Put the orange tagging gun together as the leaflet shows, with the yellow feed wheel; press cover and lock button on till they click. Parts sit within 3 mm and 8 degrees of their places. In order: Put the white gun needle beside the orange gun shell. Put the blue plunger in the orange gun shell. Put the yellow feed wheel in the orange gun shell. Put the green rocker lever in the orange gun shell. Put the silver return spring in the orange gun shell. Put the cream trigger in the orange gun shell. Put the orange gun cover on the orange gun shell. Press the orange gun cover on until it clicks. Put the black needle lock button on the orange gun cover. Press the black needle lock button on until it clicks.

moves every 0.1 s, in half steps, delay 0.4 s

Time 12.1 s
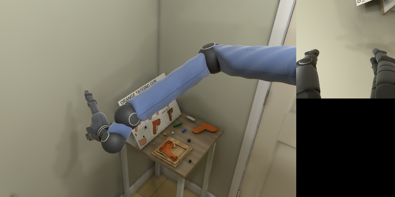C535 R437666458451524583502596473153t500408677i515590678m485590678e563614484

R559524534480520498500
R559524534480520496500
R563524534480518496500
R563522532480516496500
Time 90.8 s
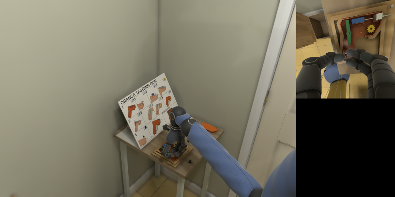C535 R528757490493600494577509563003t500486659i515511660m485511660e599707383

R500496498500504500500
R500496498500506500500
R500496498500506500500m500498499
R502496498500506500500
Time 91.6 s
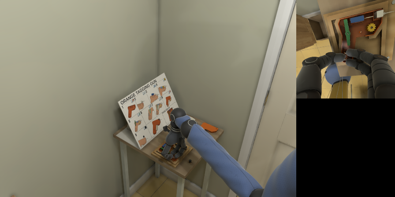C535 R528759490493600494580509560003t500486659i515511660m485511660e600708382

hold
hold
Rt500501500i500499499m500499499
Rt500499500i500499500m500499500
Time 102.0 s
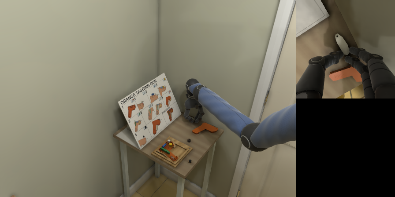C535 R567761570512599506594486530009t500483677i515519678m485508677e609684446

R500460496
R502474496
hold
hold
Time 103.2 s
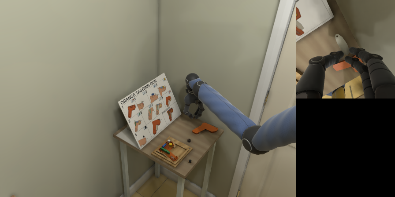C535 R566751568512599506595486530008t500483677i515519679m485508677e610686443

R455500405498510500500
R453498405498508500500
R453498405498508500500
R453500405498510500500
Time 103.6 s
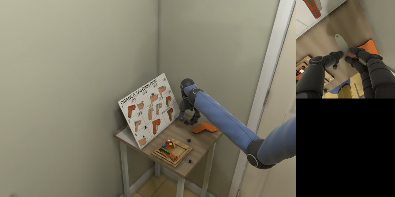C535 R556749547513599506596486523008t500483677i515519679m485508677e612693431

R455500405498510500500e500516462
R453500405498510500500e498516460
R455500405498510500500e499514464
R456502410500508500500e501510470
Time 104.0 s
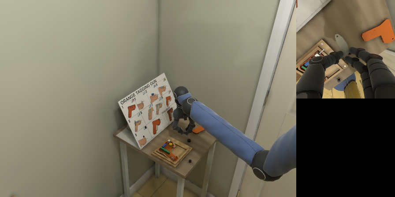C535 R546749527513599505598486516008t500483677i515519679m485508677e615699421

R460504416498508500500e498508474
R473514441498506500500e494506479
R487520471t500503499m500499500
R495514487t500502501i500498501m500499501
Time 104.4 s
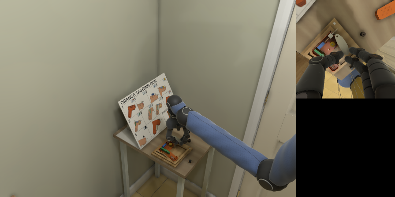C535 R537749509514599504599486510008t500483677i515519679m485508677e617702412

Rt500503501i500496501
Rt500503501
Rt500505500i500494500
Rt500502499i500498499m500499499
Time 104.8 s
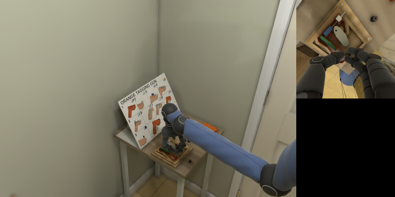C535 R531753496514599503599486506002t500486676i515515678m485507677e618704408

Rt500503498i500496498m500497498
R500496498t500503499m500497499
hold
Rt500494503i500507503m500507503
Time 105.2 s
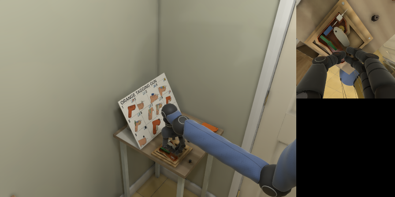C535 R531753496514599503599486506000t500491677i515510679m485507678e618704407

Rt500469509i500529508m500521506
Rt500447509i500559507m500562506
Rt500436501i500566500m500570500
Rt500443496i500545496m500551496
Ri500528494m500528494
Rt500441490i500516495m500516495
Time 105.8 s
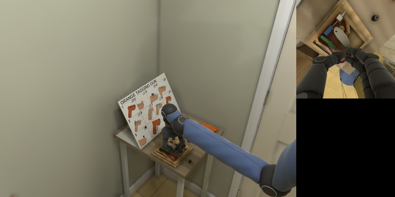C535 R531753496514599503599486506000t500488678i515511679m485509679e618704407

Rt500440488
Rt500434485m500506498
Rt500430481
Rt500427479
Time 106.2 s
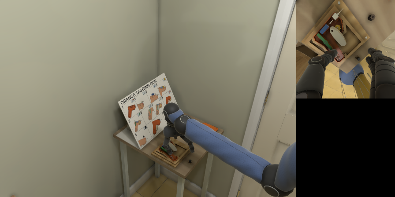C535 R534752496514599502599485506096t500462686i515581682m485580681e619704408

Rt500457489i500492500m500491500
Rt500469492i500488500m500488500
Rt500473494i500489500m500489500
Rt500491497i500490499m500490499
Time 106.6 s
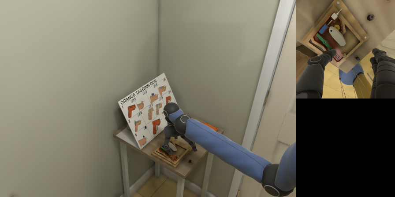C535 R534751496515599502599485506109t500459685i515590678m485590678e619704408

Rt500506499i500490499m500489499
Rt500508500i500490500m500489500
Ri500489500m500488500
Rt500503500i500488500m500487500
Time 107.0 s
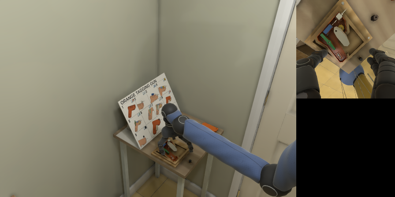C535 R530753495514599503599486506127t500430678i515579679m485579679e617704408

Rt500503500i500489500m500488500
Rt500504500i500488500m500488500
Rt500506500i500488500m500488498
Rt500507500i500488496m500488493
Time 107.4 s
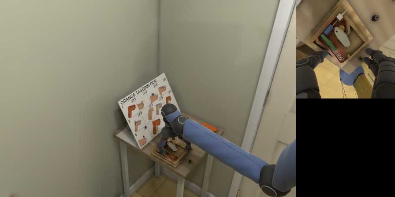C535 R531753496514599503599486506107t500437677i515566678m485565678e618704407

Rt500508500i500488490m500488488
Rt500508500i500487484m500487485
Rt500511492i500489486m500489489
Rt500512488i500490492m500490494
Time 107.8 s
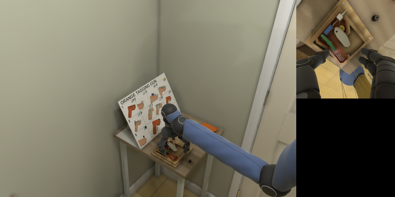C535 R531753496514599503599486506087t500441677i515552678m485550678e618704407

Rt500512484i500496497m500498498
Rt500511488i500495499m500496499
Rt500508494m500498500
Rt500506498
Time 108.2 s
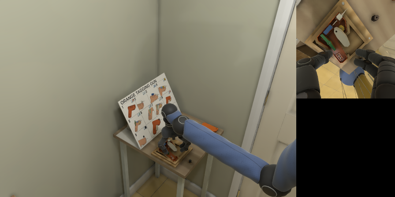C535 R531753496514599503599486506059t500452675i515534663m485533662e618704407

Rt500499503
Rt500502501i500493497m500493497
Rt500501499i500499500m500499500
Rt500504498i500501501
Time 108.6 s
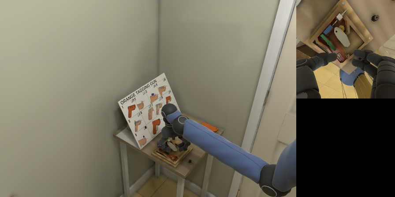C535 R531753496514599503599486506040t500466659i515529660m485528660e618704407

R502498498502498500500t500502499
R502498500502494502500m500502501
R500496500504492502500m500501500
R500496500504492502500
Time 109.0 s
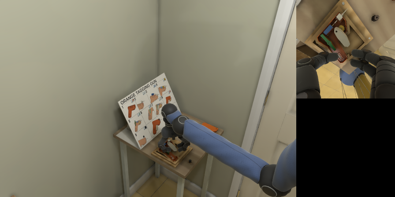C535 R531753496514599503599486506032t500470660i515524658m485524659e618704407

R500496502504492500500
R500498502504492500500
R502498502504492502500
R502498500504492502500
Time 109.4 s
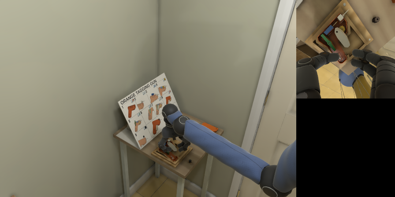C535 R531753496513599505599487509033t500471659i515527660m485526660e619704406

R500496500504492502500
R500496502504490502500
R502496502504490502500
R502498502504492502500
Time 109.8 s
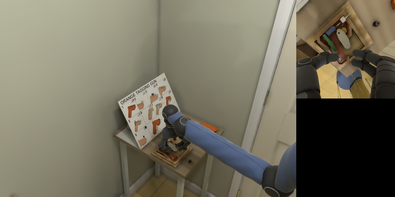C535 R531753497512599508598487514033t500471659i515527660m485526660e620704406

R500498502504492502500
R500496502504492502500
R502496502504492502500
R502496502504492502500
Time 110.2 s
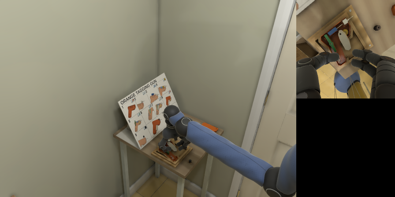C535 R531753498509599511597488522033t500471659i515527660m485526660e621705404

R500496500504492500500
R500496500504490500500
R502498502504490502500
R502498502504492502500
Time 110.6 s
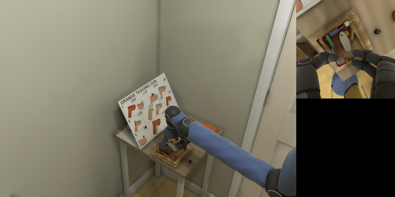C535 R531753499507599514596489527033t500471659i515527660m485526660e622705403

R502496500504492502500
R500496500504492502500
R500498502504492502500
R500498502504492502500
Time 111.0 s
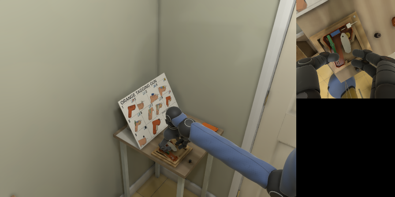C535 R530753500505598517594490533033t500471659i515527660m485526660e623706402

R500498500504492502500
R500496500504492502500
R502496502504492502500
R502496502504490502500
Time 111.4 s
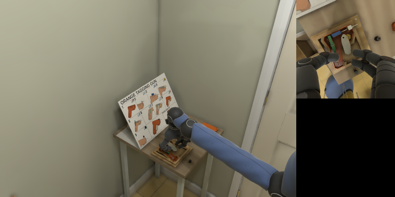C535 R530753501502598520592490539033t500471659i515527660m485526660e624706400

R500498502504490502500
R500498502504492502500
R500496502504492502500
R502496500504492500500
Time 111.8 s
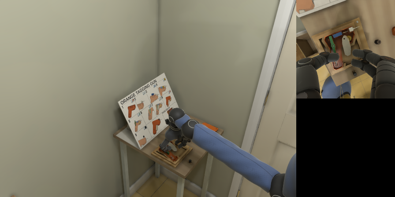C535 R530753501499597522589490544033t500471659i515527660m485526660e625707398

R502498500504492500500
R502498502504492502500
R500496502504492502500
R500496500504492502500
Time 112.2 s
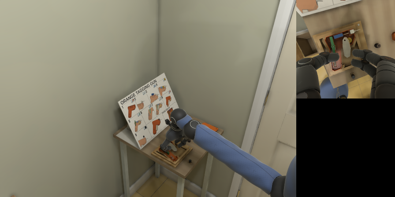C535 R530753502496597525586491550033t500471659i515527660m485526660e625707396

R502498502504490502500
R502498502504490502500
R502496502506492503500
R500496500504492502500
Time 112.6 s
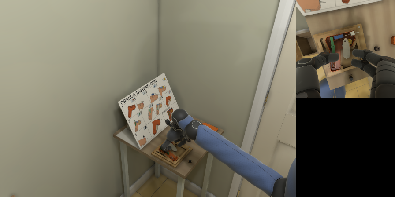C535 R530753503494596527583490555033t500471659i515527660m485526660e626708394

R500498502504492502500
R500498502504492502500
R502496502504492502500
R500496502504492502500
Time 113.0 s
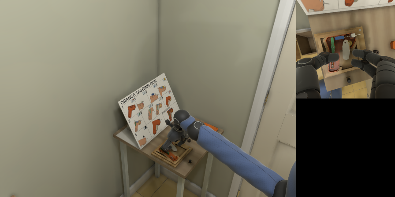C535 R530753504490595529579490560033t500471659i515527660m485526660e626708392

R500496500504494500500
R502496498502496500500
hold
hold
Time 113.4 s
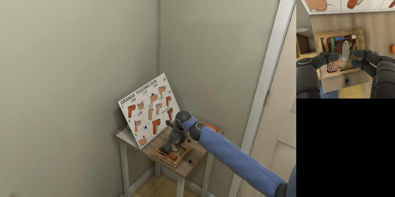C535 R530753505487594531576489565033t500471659i515527660m485526660e625709389

hold
R500504500
R498510504500502502500
R498512504
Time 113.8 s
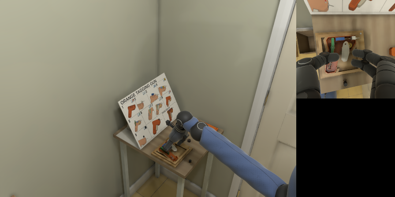C535 R530753505486594531573489567033t500471659i515527660m485526660e626709388

R498512504498500502500
R500512502498500502500
R500510502
R502504502
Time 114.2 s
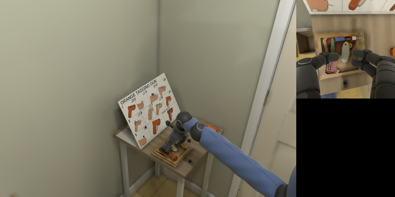C535 R529755506485594531574489567033t500471659i515527660m485526660e625709388

hold
hold
hold
hold
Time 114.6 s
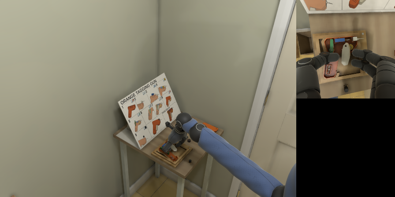C535 R529758507484594530574491567033t500471659i515527660m485526660e622709387

Rt500509500i500491500m500492500
Rt500502500i500499500m500499500
Rt500502499i500498499m500498499
Rt500502500i500495500m500495500
Rt500508500i500495500m500495500
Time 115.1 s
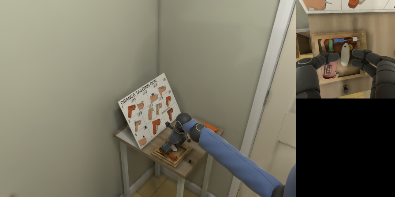C535 R529758507484594530574491566032t500472659i515526660m485526660e622709387

Rt500504500i500495500
Rt500503500i500495500m500495500
Rt500498499i500499499m500499499
R500498498t500500498i500499499m500499499
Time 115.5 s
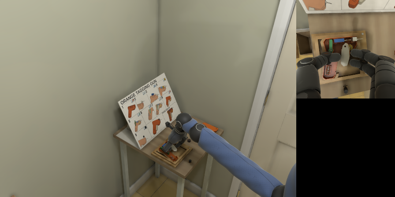C535 R529758507484594530574491566022t500477659i515521660m485521660e622709387

hold
Rt500503499i500498499m500499500
hold
R500492498
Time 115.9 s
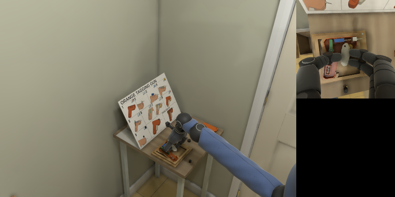C535 R529758507484594530574491566016t500479659i515518660m485518660e622709387

R500486498m500498500
R502478498
R502470498
R500472498
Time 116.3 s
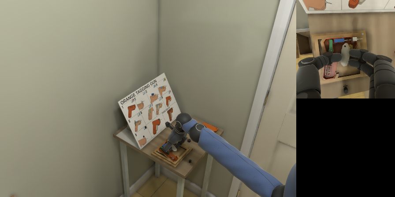C535 R529758507484594530574491566016t500479658i515518660m485518660e622709387

hold
hold
hold
hold
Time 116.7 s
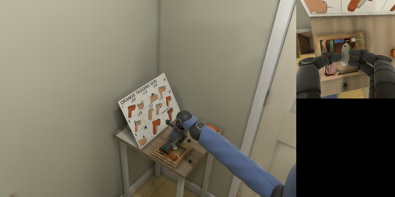C535 R529754507484594530574491567016t500479658i515518660m485518660e622709387

R502496496490504503500
R503498494482506504500
R497500490478506504500
R499498490476506504500
R501498490474506504500
